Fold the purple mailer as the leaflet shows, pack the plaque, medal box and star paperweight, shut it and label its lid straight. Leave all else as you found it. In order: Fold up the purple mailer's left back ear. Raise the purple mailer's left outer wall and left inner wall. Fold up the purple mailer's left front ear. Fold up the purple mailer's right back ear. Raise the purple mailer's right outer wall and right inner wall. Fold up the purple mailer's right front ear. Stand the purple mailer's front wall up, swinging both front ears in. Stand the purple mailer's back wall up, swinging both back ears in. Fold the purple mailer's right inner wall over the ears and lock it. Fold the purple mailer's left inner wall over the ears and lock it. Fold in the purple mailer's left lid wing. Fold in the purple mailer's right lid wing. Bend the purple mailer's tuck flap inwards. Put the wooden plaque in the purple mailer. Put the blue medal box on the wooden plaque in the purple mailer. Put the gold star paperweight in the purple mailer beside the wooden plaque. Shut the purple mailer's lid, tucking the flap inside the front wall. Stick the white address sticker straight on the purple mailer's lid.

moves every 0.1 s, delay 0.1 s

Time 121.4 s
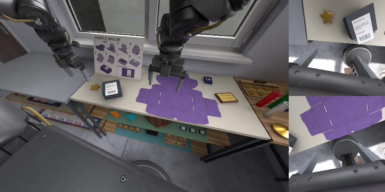C548 R525574329500600500594500465110e560482274 L417581352500600500593500465110e386493301

hold
R500499500 L500499500
R500496500e500496500 L500496500e500496500
R500492500e500492500 L500492500e500492500
R500488499e500487500 L500487499e500488500
R500485499e500484500 L500484499e500484500
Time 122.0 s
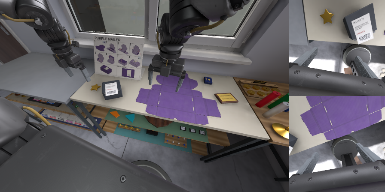C548 R525574329500600500594500465110e560482274 L417581352500600500593500464110e386493300

R500480499e500480500 L501480499e500480500
R500477500e500477500 L501477500e500477500
R500474500e500476499 L500474500e500475499
R501470500e500474498 L500470500e501474498
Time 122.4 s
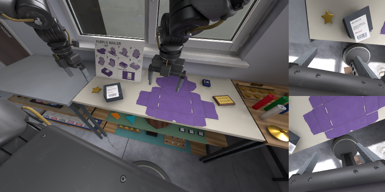C548 R525574329500600500594500465110e560482274 L417581352500600500593500464110e386493300

R501471500e500475498 L500471500e501474498
R500474500e500476499 L501474500e501475500
R500478500e500477500 L500478500e500477500
R500477500e500477500 L500478500e500477500
